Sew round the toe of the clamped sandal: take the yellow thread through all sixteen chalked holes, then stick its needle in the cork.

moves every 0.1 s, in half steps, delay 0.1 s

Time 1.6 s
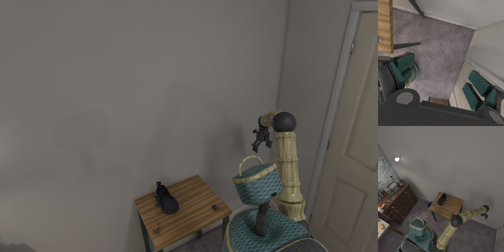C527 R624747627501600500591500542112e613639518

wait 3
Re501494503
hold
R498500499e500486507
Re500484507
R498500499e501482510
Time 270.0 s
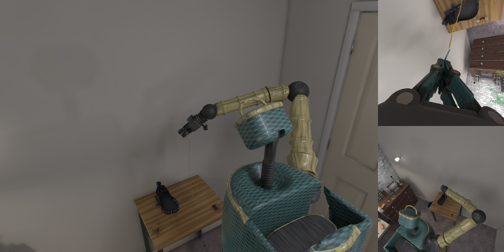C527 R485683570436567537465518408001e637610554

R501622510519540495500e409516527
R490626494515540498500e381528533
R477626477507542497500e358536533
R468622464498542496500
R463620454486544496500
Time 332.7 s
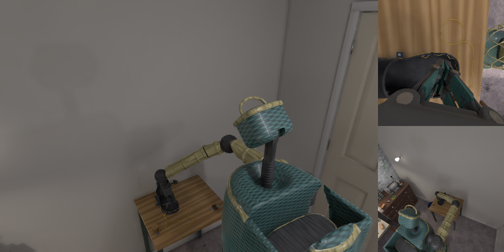C527 R457800559521597509541500409001e555696568

R497522510500450500500e497498498
R495522504501466498500e493506496
R495512501501482498500e493504496
R498506499500492500500
hold
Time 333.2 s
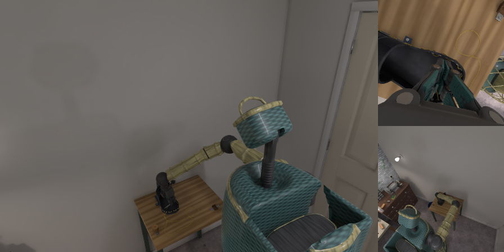C527 R456804561518597515565500424001e554697567

hold
hold
hold
R498500499
R498502496
R497502493
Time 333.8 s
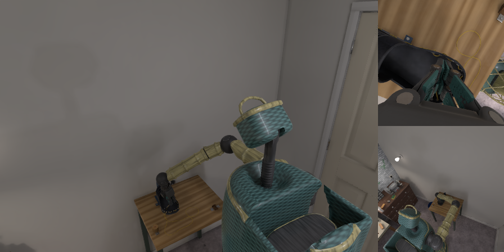C527 R456805560518597515565500424001e553697567

R495502492
R494500494
R494500494
R492500493
R491500492
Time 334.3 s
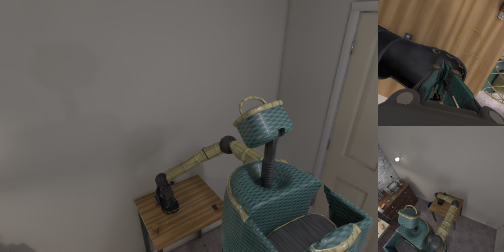C527 R454805559518597515565500424001e552697566

R491500492
R491500492501500498500
R492502493
R492502493500500500500
R492502493499500502500
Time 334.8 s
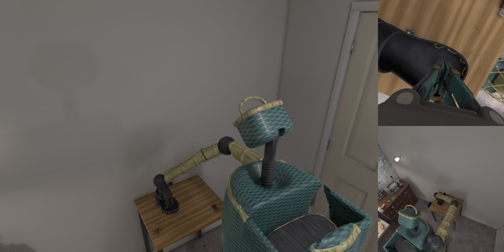C527 R452805557519597515565499424001e549698565

R492502493
R492502493499500502500
R491500495498500503500
R491500495
R492502493498500503500
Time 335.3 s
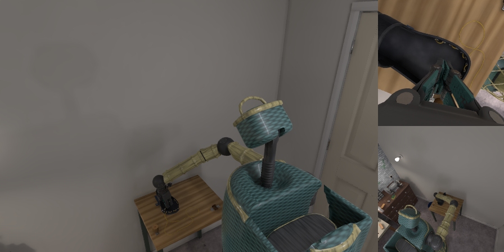C527 R450806555517598514564500424001e549699564

R491502492
R491502492499500502500
R491500492499500502500
R492500493499500502500
R494500494499500502500
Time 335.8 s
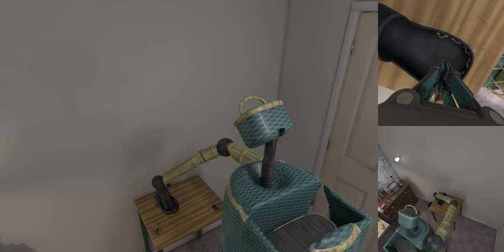C527 R448806554515598512564500424001e547700563

hold
hold
hold
R500500500500500500510
R500500500500500500506
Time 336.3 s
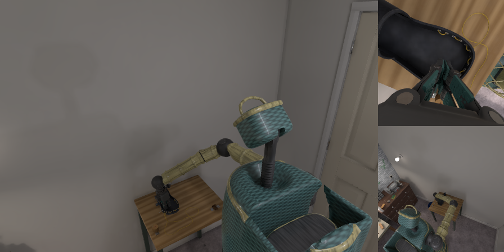C527 R447807553514598512564500424006e547700563

hold
hold
R500494500
R502482501498500499500
R502474501
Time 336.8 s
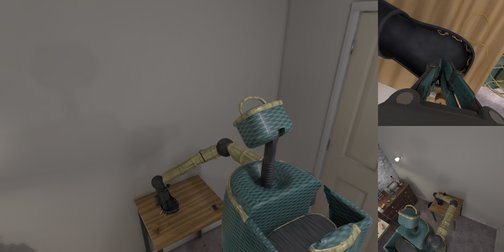C527 R447804553515598511564499424012e548699564

R502472501
R502480501
R500488500
hold
hold
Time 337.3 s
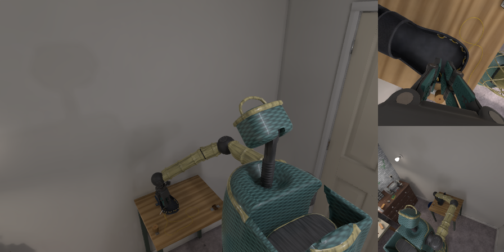C527 R448801553515598511564499424012e549696564

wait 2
R492500493
R483500485501500503500
R468500471
R456500461499500502500
R445500455
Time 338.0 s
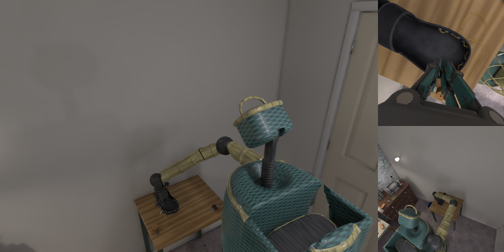C527 R441801548513598511565500424012e543697561

R447504456499500502500
R465522469
R486542489499500502500
R498548499
R504540505
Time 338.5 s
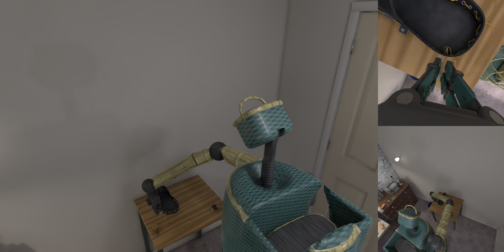C527 R434808542513599510564499423012e535703555

R505526503
R502514501
R500506500
hold
R502500501500500500488
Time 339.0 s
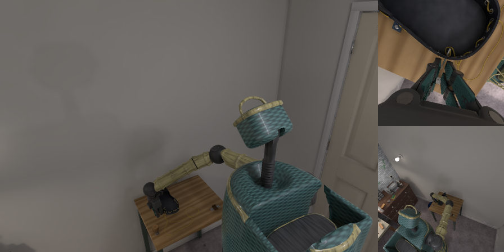C527 R434812542512599510564500424012e535706554

hold
hold
hold
hold
hold
R498496496492500509500
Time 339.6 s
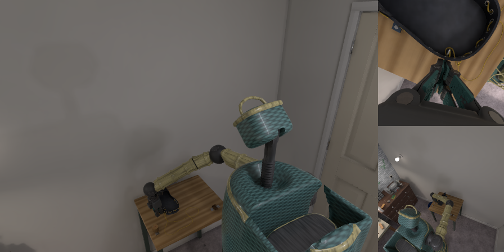C527 R434812542512599510564500424001e536706554

R496494495486500519500
R494494494482500522500
R492496493482500522500
R489498491483500520500
R487500490485500517500
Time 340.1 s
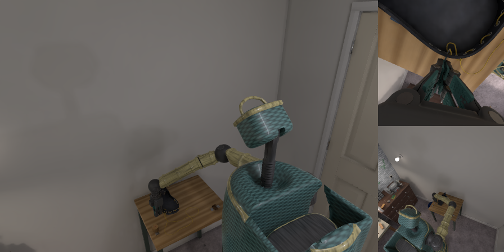C527 R432811541494600495565500424001e546710561

R487502487491500511500e514524504
R487504487494500506500
R485502486495500509500
R482496487493500512500
R473492479488502516500
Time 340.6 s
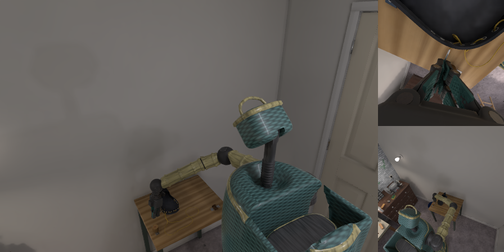C527 R428811537484598487564500424001e549714562

R461486467485502521500
R449472457482502526500
R441454450480502530500
R435426449474504538500
R434404451471506543500
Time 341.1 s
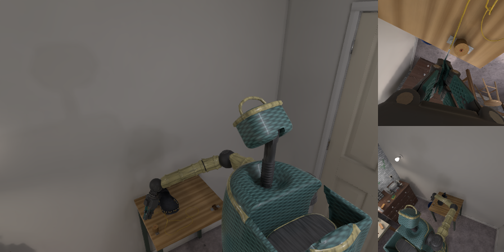C527 R414801526462588472562502422001e552721561

R442388460472506546500
R451378465472508546500
R463372475471508543500e541540506
R470366484472508542500e537538504
R477366491474510538500e532526505
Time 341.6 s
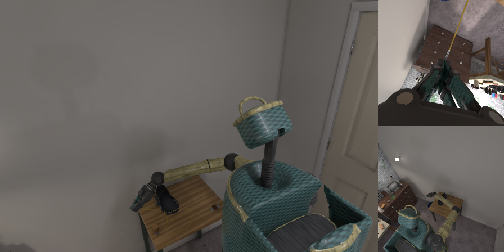C527 R402769518430557457555505417001e561729563

R482364496475512534500e526520504
R487362499477510530500
R492362502478510529500
R495364504477510526500
R498364503478508524500
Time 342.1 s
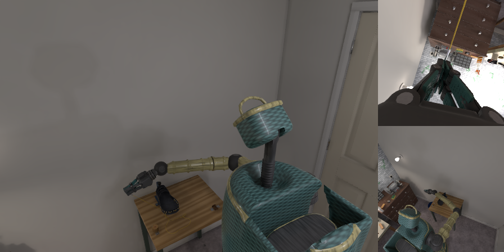C527 R399729518413525457545500411001e566730565

R502364504479504523500
R506364506479504520500
R509366508478502517500
R511366509479500515500
R512368507480498514500
